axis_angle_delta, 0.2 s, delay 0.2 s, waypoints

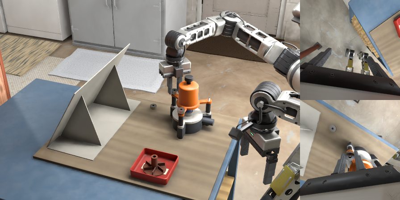R 440 -374 139, 0 0 -100, -100 -4 0, 26. L 434 213 233, 0 0 -100, 0 -100 0, 110. Base. Camera 949 946 963, -25 -81 -52, -95 30 -1

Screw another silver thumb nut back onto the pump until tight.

right position: 0.0 0.0 0.0; rotation: -0.12 0.10 -0.99 0.9; gripper: 3.6
left position: -0.1 0.1 0.0
base: 0.0 0.0 0.0
